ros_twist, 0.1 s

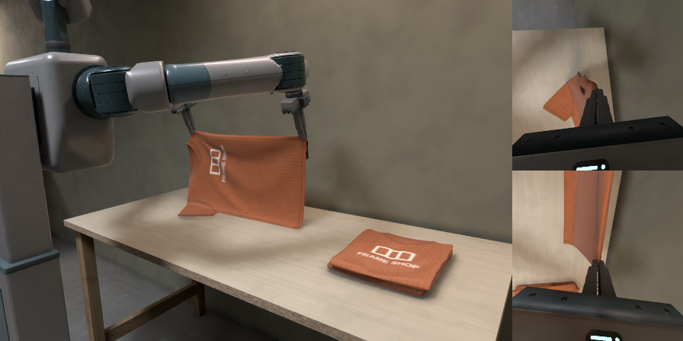R 793 -315 355, 35 0 -94, 94 0 35, 4. L 793 320 354, 34 0 -94, 94 0 34, 3. Base. Camera -419 -1070 503, 76 62 -19, 63 -78 -3

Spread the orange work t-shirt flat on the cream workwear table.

right_twist: {linear: {x: 0.042, y: 0.004, z: 0.084}, angular: {x: -0.02, y: -0.14, z: 0.00}}
right_gripper: {position: 0.002}
left_twist: {linear: {x: 0.043, y: 0.000, z: 0.078}, angular: {x: -0.03, y: -0.14, z: 0.00}}
left_gripper: {position: 0.002}
cmd_vel: {linear: {x: 0.000, y: 0.000}, angular: {z: 0.00}}
